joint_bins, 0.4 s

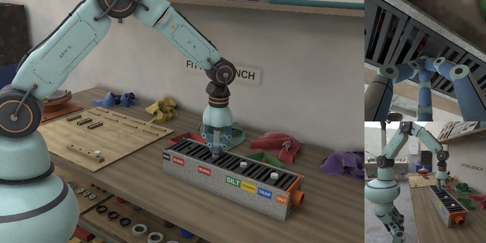R joints 38 34 93 5 48 49, 420 -330 113, 1 0 -100, -1 -100 0, 0, tips 0 -8 147, 7 3 146, -5 2 146. Torso joints 305. Base. Camera -473 -834 616, 76 54 -37, 59 -81 2

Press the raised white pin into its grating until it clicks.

128 120 131 128 133 129 0 128 121 129 135 132 130 121 132 130 128 128 128 128
